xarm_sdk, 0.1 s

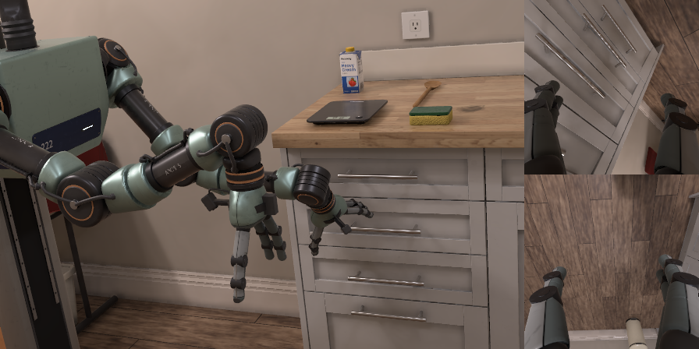R 656 -238 872, 0 0 -100, 0 100 0, 126, tips 0 -75 146, 12 74 147, -12 74 147. L 600 331 695, 0 67 -74, -70 -53 -47, 126, tips 0 80 143, 12 -79 144, -12 -79 144. Camera 1132 -1160 1362, -41 86 -30, 91 40 -12
right.set_servo_cartesian([656.4, -237.7, 871.9, -179.9, -0.1, -180.0])
right.set_gripper_position(850)
right.move_thumb(0.0, -74.9, 145.6)
right.move_index(11.5, 73.6, 146.7)
right.move_middle(-11.5, 73.6, 146.7)
left.set_servo_cartesian([600.5, 330.7, 695.1, -147.6, 28.2, -36.2])
left.set_gripper_position(850)
left.move_thumb(0.0, 79.6, 142.7)
left.move_index(11.5, -79.1, 144.1)
left.move_middle(-11.5, -78.6, 144.2)

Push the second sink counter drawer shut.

finish()
